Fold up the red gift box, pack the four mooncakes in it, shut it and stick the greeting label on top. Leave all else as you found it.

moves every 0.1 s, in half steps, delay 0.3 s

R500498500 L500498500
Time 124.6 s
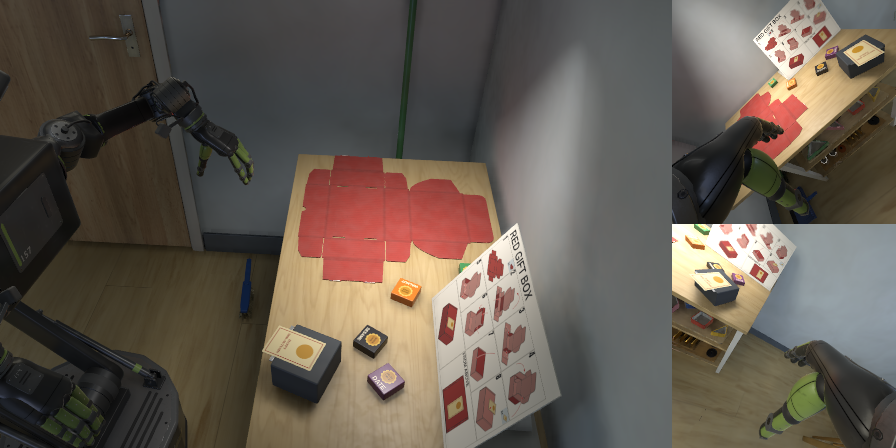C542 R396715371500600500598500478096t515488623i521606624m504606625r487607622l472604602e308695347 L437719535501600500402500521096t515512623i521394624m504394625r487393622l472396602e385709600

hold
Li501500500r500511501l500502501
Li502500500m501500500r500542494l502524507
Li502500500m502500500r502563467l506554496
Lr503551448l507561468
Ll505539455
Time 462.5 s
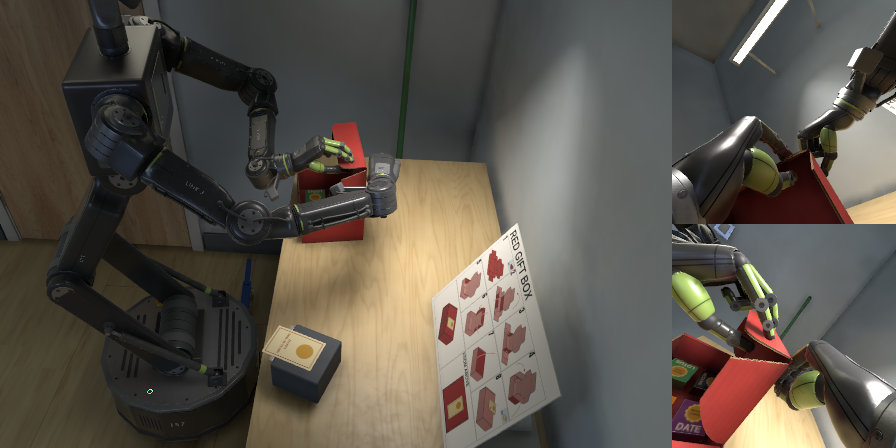C542 R531730548506581558509442581000t515541624i524550625m506549625r490541561l478541555e458708479 L512720551594532509468595497024t512482626i519444626m508443627r490457556l479458551e449707619

Lt498515495
hold
hold
R491498502 L493506502499498510500t500501500
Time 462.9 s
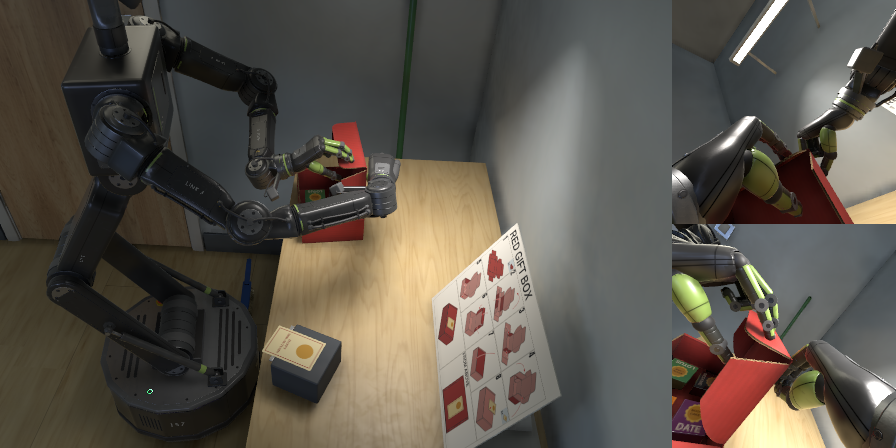C542 R531730548506581558509442581000t515541624i524550625m506549625r490541561l478541555e458708479 L512720551594532509468595497055t507514622i519444626m508443626r490457556l479458551e449707619

R484496500 L489508501498498520500t500499500
R480496498500502500500e490504476 L485510500497500524500t500499500
R480496498 L485512500497500526500t500501499
R479496500500502500500 L485516500497500524500t500501500
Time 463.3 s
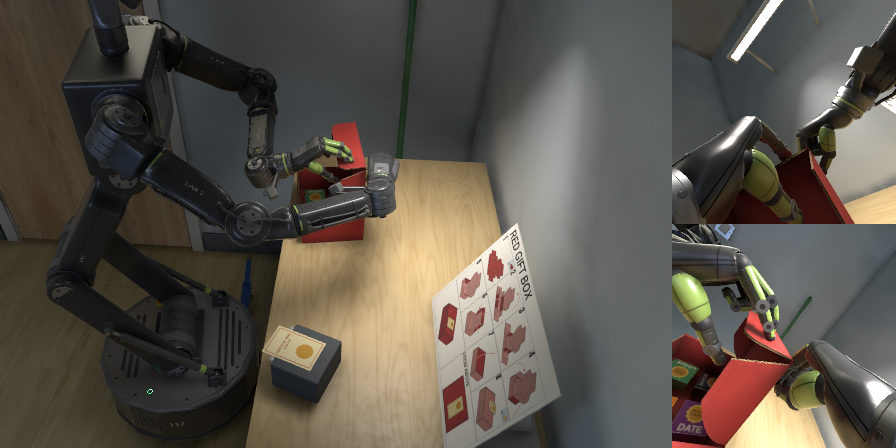C542 R530730548506581558509442581000t515541624i524550625m506549625r490541561l478541555e457708478 L512720551593537510464593496061t506519619i519444627m508443626r490457556l479458551e449707619

R481496501 L485520500498500520500t500500501
R484498500500502500500 L487522501499500518500t500500501
R482498497500504500500 L487524501499500518500t500502499
R480498498500504500500 L485524500500500516500t500502499
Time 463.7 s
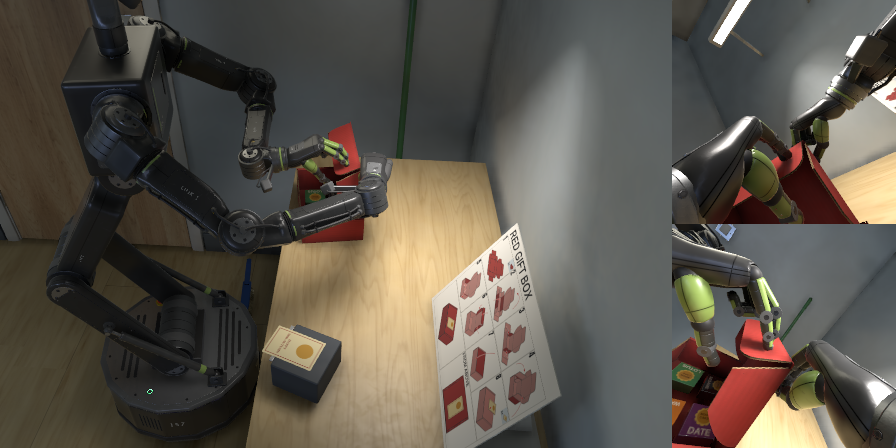C542 R526730548507581558510442581000t515541624i524550625m506549625r490541561l478541555e455710473 L509722551585551509449586494061t506519619i519444627m508442626r490457556l479458551e449708620

R475500499500504500500t501512497i498494498m500495498 L481522501498500514500
R471502498500506500500t501514495i498493497m500494497r500501498l500500498 L475524501499500512500
R467502499500506500500t502517494i497492497m499493496r500501497 L471524500499500512500
R465504499500506500500t502519492i497491496m499491495l500501498 L471526500499500510500e494510498
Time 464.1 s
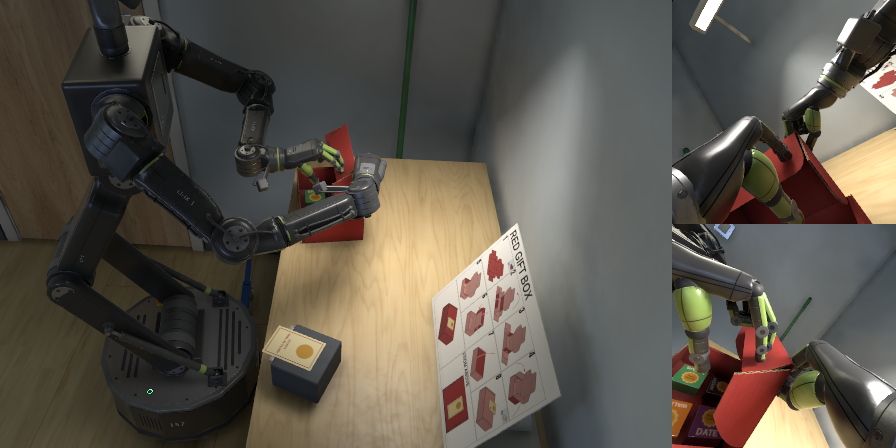C542 R521730547509582557513442581000t515542624i524550625m506549625r490541561l478541555e450712468 L505727550578562508438579493061t506521618i519446626m508444626r490457556l479458551e447710620

R467506499500506500500t503521490i496489495m499490494r500501498l500501498 L471526500498500506500
R469508500500504500500t503523488i496487494m499489493r500501498 L471524500499500504500
R469510500500504500500t503526486i496486493m498488492l500500498 L471524500
R469512500500506500500t504527485i497484492m497487492 L471526500e480528497
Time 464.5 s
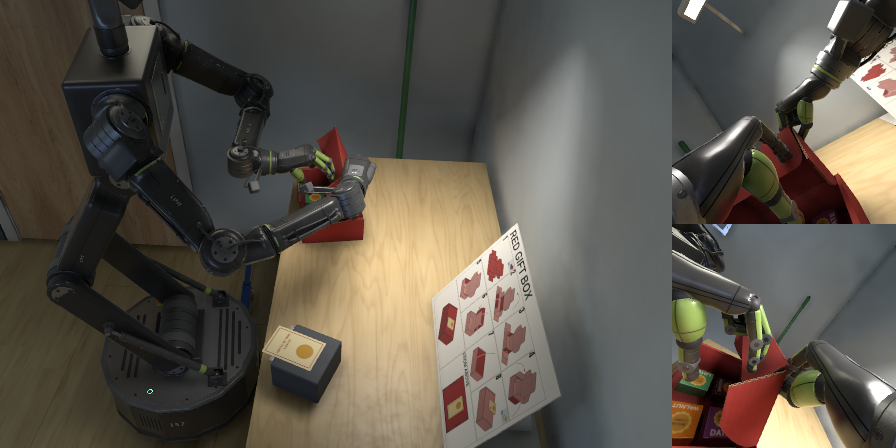C542 R515732546512581557517442580000t515544623i523550625m507549625r490542558l478541553e444715461 L499733549574567507434574493059t506521618i519447625m508445625r490457556l479458551e446713620

R471514500500506500500i496481491 L471526500e472538496
R471516498499506502500 L473528501499498496500t500501499e466542497
R471516498499506502500t504525487 L475528499500498494500e462542496
R473518499498506499500i493483492 L475530499501500490500e459540497
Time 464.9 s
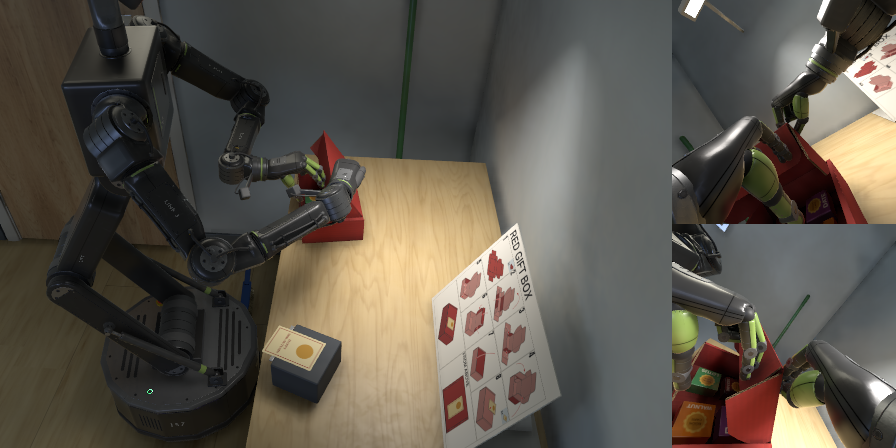C542 R510734546514581556520442579000t515546622i523550625m506548624r490543556l478541551e441716458 L493738549573568507433574493059t506521618i519447625m508446625r490457556l479458551e443717620

R473522499498504499500t503522489i494485493m498489494 L477532500501500488500t500500501e459540497
R475524501499504502500t502517492i495488495m499492495l501500501 L479534500502500486500t500499501e457538496
R477524500499506502500t501512495i496490496m499494497r500500501 L482534499500500484500t500500501e458534494
R477526502500506500500t500506497i497493497m498498498r500501500 L482532499500500484500t500503499e469526493
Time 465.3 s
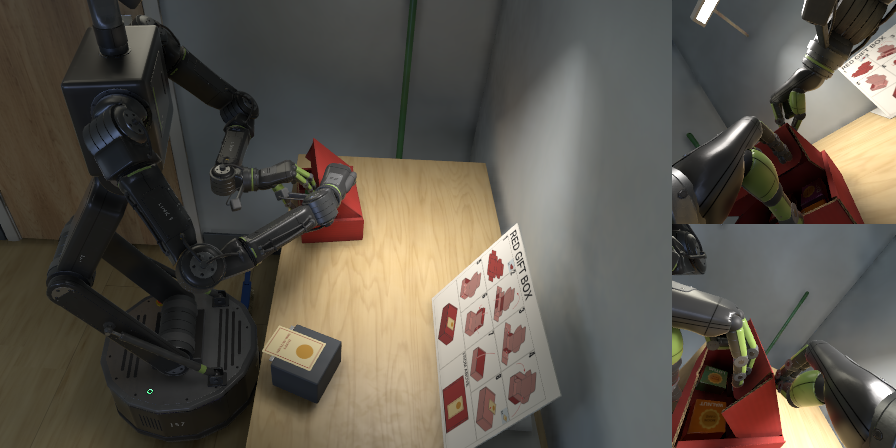C542 R505738545517582555524442578000t516546622i525548625m507548624r490543556l478541551e434717454 L487745548578562508438578493059t506522618i519448625m508447625r490457556l479458551e433728619

R479528502498504499500t499499500i497498499m498502501 L484532500500500485500
R483524501498504499500t500502499i498497499m499500500r500499501l501499501 L487524501501500488500
R488518499i498496499r500498503l501499503 L491514502500500492500e483510495
R492512500t501504499i498498499m500497499r500498504 L496506501e486508498
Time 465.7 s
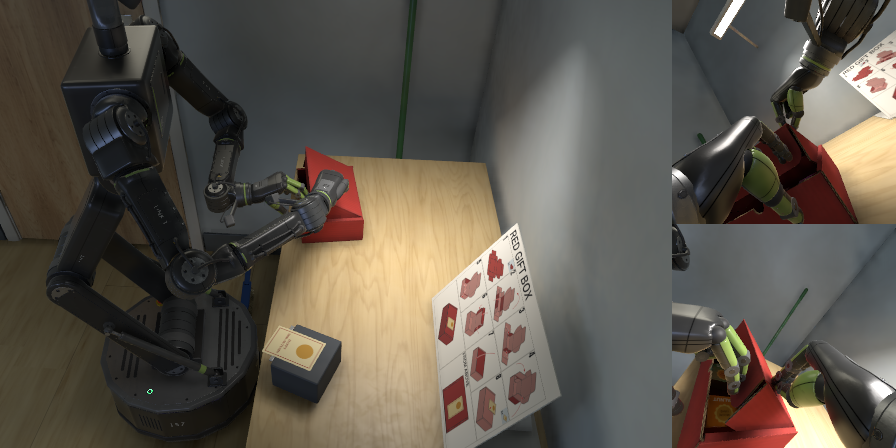C542 R501742545519581555527442577000t515544623i525548625m506548624r490543557l478541552e431719452 L484752548584554509446584494055t506518620i519448625m508447625r490457556l479458551e427733617

R496506501499500502500i498495498l500499503
Ri498497498r500499502
Rt501504499i498496498m500497498r500500501
R497504503t501505498m500496497
